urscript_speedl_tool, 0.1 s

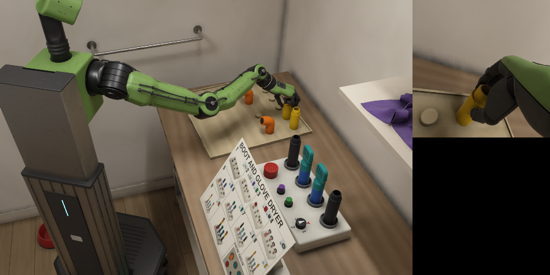R 330 1103 1441, 22 97 6, 97 -21 -13, 31, tips 15 24 124, 24 70 125, 6 69 125, -10 40 64. Base. Camera 1187, -1 67 75, 100 2 0

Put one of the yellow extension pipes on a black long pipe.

speedl(in_tool([0.003, 0.010, -0.036, 0.00, 0.00, 0.00]), a=5)
rq_move(216)
set_thumb([0.001, 0.015, -0.007])
set_index([-0.005, -0.025, -0.005])
set_middle([0.002, -0.020, -0.006])
set_ring([0.000, 0.000, -0.015])
set_base([0.000, 0.000, 0.00])
